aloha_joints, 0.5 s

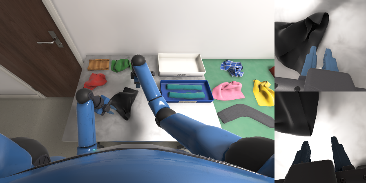R joints -24 28 79 -1 -105 -68, 567 -6 78, 6 0 -100, 100 2 6, 44. L joints 4 -10 128 26 -115 -116, 365 148 90, 5 -40 -92, -83 50 -26, 17. Torso joints 726. Base. Head 0 60. Camera 97 0 785, 50 0 -87, 0 -100 0
[0.076, -0.166, 2.231, 0.455, -2.000, -2.025, 0.19, -0.417, 0.497, 1.385, -0.025, -1.831, -1.184, 0.47, 0.726, 0.000, 0.000, 0.000, -0.001, 1.050]

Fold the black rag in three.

[0.037, -0.090, 2.172, 0.309, -2.002, -1.722, 0.14, -0.450, 0.527, 1.321, -0.018, -1.808, -1.477, 0.47, 0.726, 0.000, 0.000, 0.000, -0.001, 1.050]
